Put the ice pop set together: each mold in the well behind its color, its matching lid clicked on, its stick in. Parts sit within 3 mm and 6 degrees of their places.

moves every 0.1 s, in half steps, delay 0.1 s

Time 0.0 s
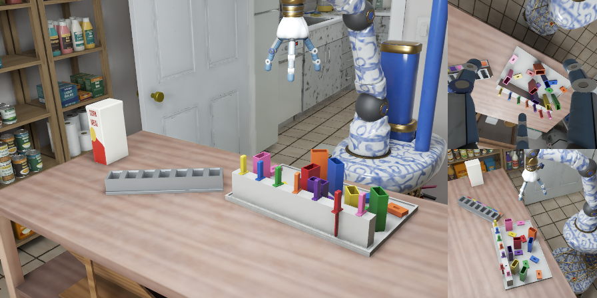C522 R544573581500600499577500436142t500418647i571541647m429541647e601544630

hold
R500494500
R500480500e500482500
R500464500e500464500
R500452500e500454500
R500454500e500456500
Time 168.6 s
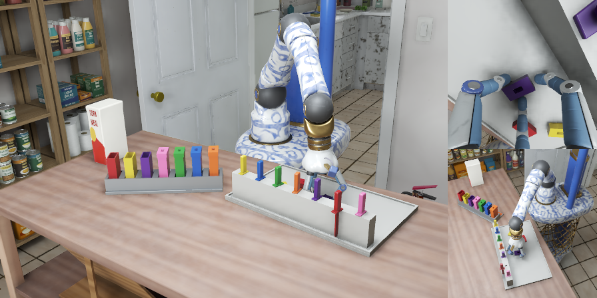C522 R558648525506600493407508535046t500469647i527516646m473516646e547549602

Rt500505500i496498500m504498500
Rt500505500i496498500m504498500
Rt500505500i496498500m504498500
Rt500505500i496497500m504497500
Rt500501500i500499500m501499500
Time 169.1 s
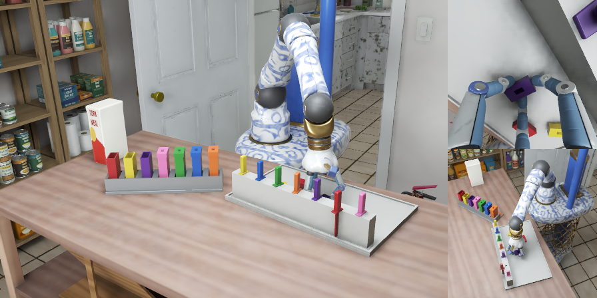C522 R558648525506600493407508535034t500477647i522513647m478513647e547549602

Rt500504498i495496498m505497498
Rt500508496i490494495m510494495
Rt500510495i487493494m512492494
hold
Ri489494495m511493495
Rt500509497
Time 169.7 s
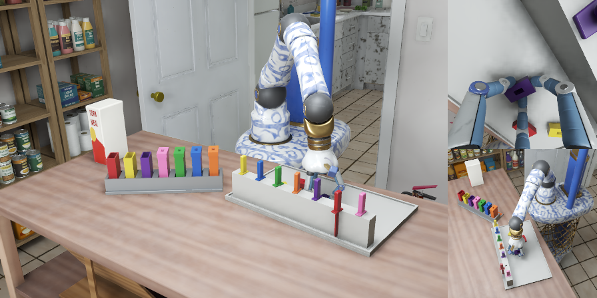C522 R558648525506600493407508535031t500478646i520512646m479512646e547549602

hold
R500496500
R500476500
R500452500
R499426502
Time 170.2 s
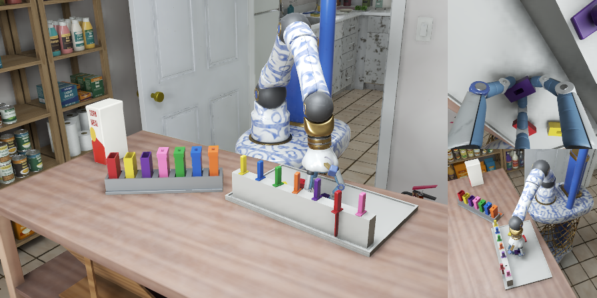C522 R558646525506600493407508535031t500478646i520512646m479512646e547548602

R496406502500498500500
R486396503500496500500
R471398508500494500500
R451408514503490499500
R433420520502488501500
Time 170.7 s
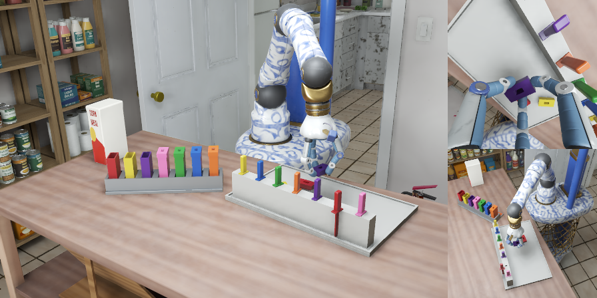C522 R556625526507600493406509533031t500478646i520512646m479512646e545542610

R416442525502484501500
R405464530502482501500
R397484532502480501500
R397496532502478501500
R396502534502478501500
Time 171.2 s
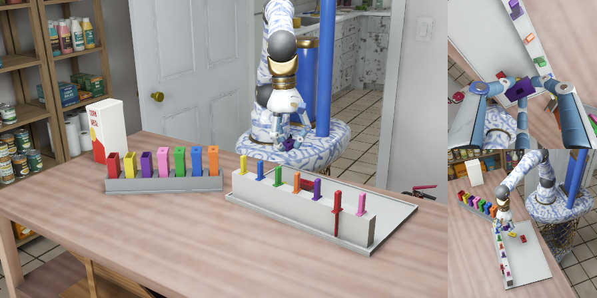C522 R533609533507600494402508518031t500478646i520512646m479512646e536538617

R395504531502480501500
R394506533502480501500
R395506531502480501500
R397504532501478503500
R397506532501478503500
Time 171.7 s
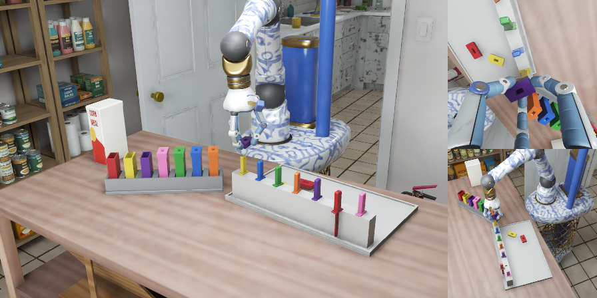C522 R506610541507600496400507499031t500478646i520512646m479512646e528536619

R396506534502480501500
R394504533502480501500
R394504533500480500500
R397506532500478500500
R397506532502478501500
